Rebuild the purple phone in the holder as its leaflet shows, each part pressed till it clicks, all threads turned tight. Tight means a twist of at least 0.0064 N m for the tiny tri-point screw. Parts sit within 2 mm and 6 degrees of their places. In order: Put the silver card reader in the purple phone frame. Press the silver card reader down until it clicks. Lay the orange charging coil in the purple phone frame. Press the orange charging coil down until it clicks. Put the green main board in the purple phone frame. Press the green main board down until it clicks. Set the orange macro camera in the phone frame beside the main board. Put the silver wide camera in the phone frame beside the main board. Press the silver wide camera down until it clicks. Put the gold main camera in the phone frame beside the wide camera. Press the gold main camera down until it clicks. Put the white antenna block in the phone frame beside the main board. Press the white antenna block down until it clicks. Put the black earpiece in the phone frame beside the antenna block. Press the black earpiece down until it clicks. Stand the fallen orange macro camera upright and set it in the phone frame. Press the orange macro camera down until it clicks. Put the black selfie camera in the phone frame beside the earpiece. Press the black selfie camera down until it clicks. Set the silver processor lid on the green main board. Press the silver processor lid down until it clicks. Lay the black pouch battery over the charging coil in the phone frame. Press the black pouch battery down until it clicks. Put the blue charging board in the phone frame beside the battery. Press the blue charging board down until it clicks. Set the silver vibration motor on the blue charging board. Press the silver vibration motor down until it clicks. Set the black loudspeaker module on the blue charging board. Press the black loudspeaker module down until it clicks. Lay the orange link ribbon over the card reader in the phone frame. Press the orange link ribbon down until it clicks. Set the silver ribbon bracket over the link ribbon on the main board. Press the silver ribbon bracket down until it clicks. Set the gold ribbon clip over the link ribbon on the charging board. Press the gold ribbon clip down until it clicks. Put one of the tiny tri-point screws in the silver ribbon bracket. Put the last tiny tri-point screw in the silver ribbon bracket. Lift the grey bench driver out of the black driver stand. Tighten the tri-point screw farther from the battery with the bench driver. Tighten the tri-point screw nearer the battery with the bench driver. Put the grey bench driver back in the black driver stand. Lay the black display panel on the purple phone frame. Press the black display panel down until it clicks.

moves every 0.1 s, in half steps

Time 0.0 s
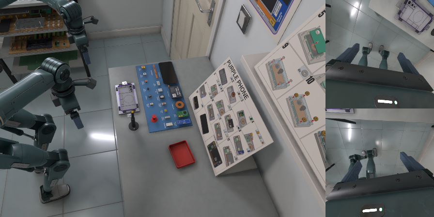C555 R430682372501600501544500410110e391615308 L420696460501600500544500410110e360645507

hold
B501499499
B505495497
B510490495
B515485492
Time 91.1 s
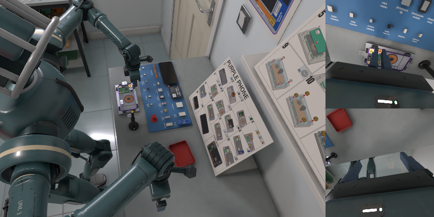C555 R501682306501600501520500402110e447615254 L474738451502600501521500402009e418664499

L472524479500502500500
L487522489
L496516496500502500500
L500510500
hold
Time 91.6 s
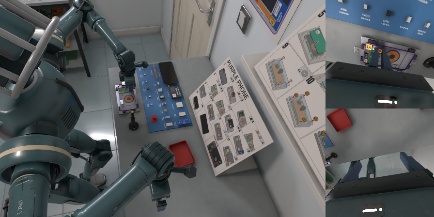C555 R501682306501600501520500402110e447615254 L470743448502600501520500402009e418666499

hold
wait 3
L500504500500500502500
L498510500498500504500
L498510500
L500506502
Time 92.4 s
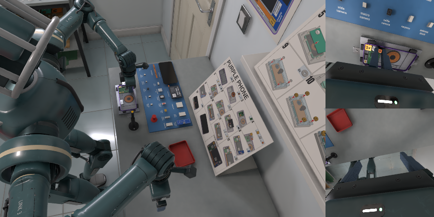C555 R501682306501600501520500402110e447615254 L470745448500600500520500402009e419667499

hold
L500502500500500500505
hold
hold
hold
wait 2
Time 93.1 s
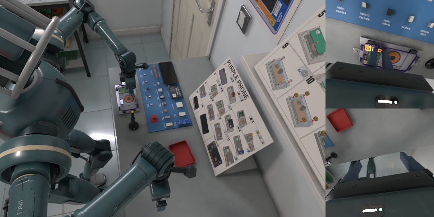C555 R501682306501600501520500402110e447615254 L470745448500600500520500402014e419667498

L500496500
L500492500
L502492498
L501496494
hold
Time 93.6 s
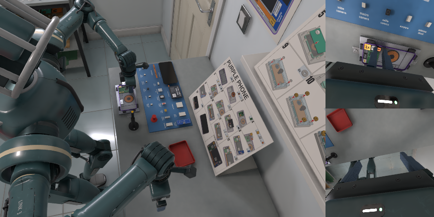C555 R501682306501600501520500402110e447615254 L470744448500600500520500402014e419666498

hold
L500500500500500500486
hold
hold
hold
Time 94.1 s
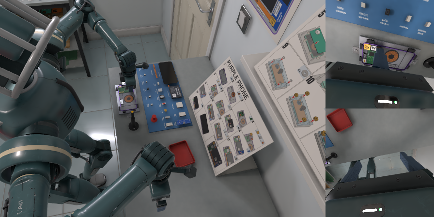C555 R501682306501600501520500402110e447615254 L470744447500600500520500402000e419667498

L500502500
L500504500
L500506500
L500510500
L500516500
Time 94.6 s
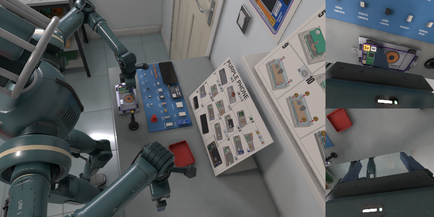C555 R500682306501600501520500402110e447615254 L470745448500600500520500402000e419667498

L500522500e508502497
L500528500
L498530500
hold
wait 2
L498520500
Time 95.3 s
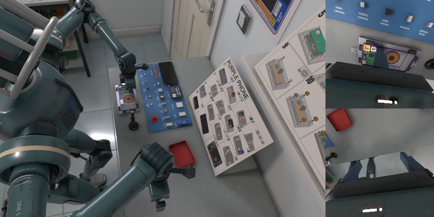C555 R500682306501600501520501402110e447615254 L470746447501600501520501402000e420667498

L500508500498498502500
L502488502498494502500
L506466501500486500510
L516456502500468500507
L525462505500450500507
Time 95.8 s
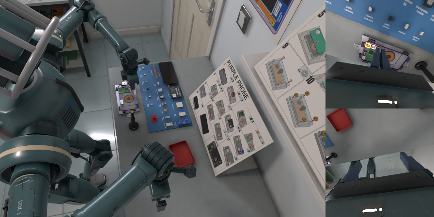C555 R500682306501600501520500402110e447615254 L472739448500600500537500407004e420665498

L529478505500440500500
L533488505500434500504
L533496507500432500500
L533500507500432498503e517496494
L533502507500432498500
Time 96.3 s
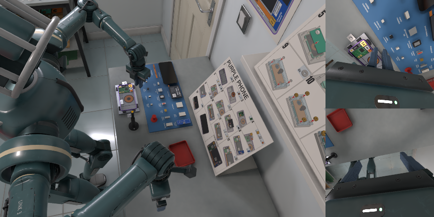C555 R501682306501600501520500402110e447615254 L481736450501600500585499447013e424664497

L533500507500432500503
L533500507500432500500
L533500507500432500500
L531502505500438500500
L524506503502446498500
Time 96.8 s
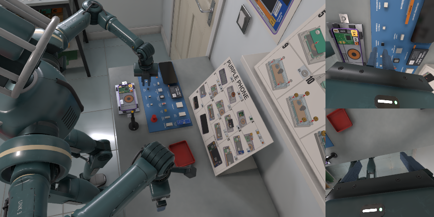C555 R501682306501600501520500402110e447615254 L490736451500600500600500507016e429666494

L517510504502464498500
L508514503500482500500
L504512500500494500500
L500508500
hold
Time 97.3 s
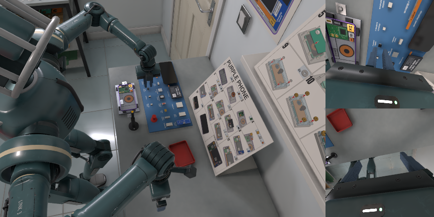C555 R501682306501600501520500402110e447615254 L492739452501600500598499520016e431667493

hold
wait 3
L500496500
L500492500500498500500
L502486500500490500500
L502484500500480500500
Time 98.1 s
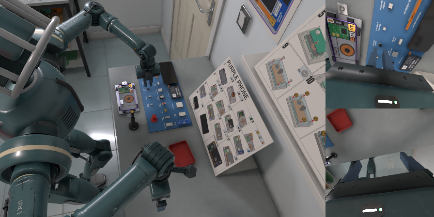C555 R501682306501600501520500402110e447615254 L492738452501600500598499521016e431667494

L500488500500464500500
L498494502500448500500e496496502
L498500502500440500500
L500502502500436500500
L500502502500434500500
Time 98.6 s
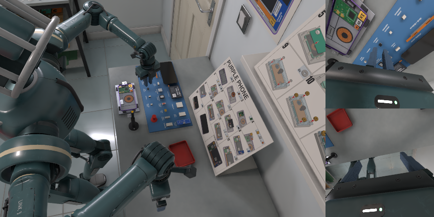C555 R501682306501600501520500402110e447615254 L492736452501600500576499565016e430667494

L500500502500432500500
L500502502500432500500e500500500
L500502500500432500500
L500502500500432500500
L498502502500434498500
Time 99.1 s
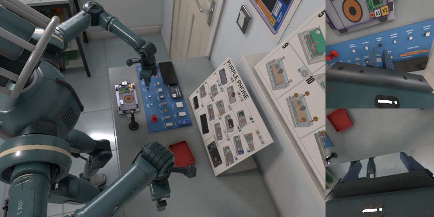C555 R501682306501600501520500402110e447615254 L492736452501600500521500598016e430667494

L498504502500440498500
L500504502500450500500
L502510500500466500500
L500514500500482500500
L500512500
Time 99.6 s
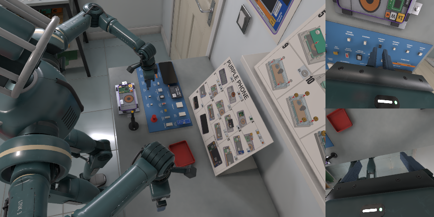C555 R501682306501600501520500402110e447615254 L492738453501600500481500598016e430669494

L500508500
hold
hold
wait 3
L500508500
L500516502e502498500
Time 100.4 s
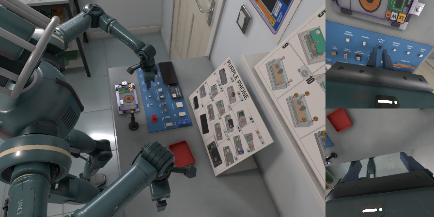C555 R501682306501600501520500402110e447615254 L492740453501600500481500598016e430670494

L498522502
L498524502500502498500
L500520500
L500516500
hold
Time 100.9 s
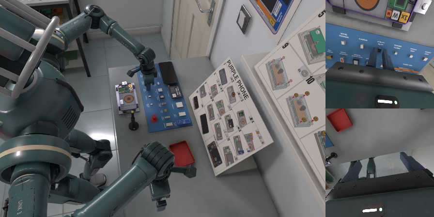C555 R501682306501600501520500402110e447615254 L492746453502600500481501598016e430671493

hold
hold
L500500500500500500492
hold
hold
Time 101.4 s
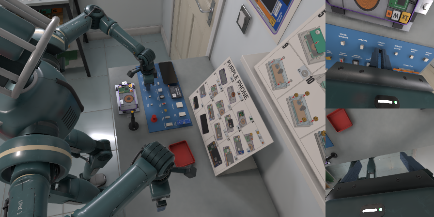C555 R501682306501600501520500402110e447615254 L491746453502600500481501598008e430671493

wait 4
L500492500
L498482500
L486468501
L466460504500498502500
L437466509
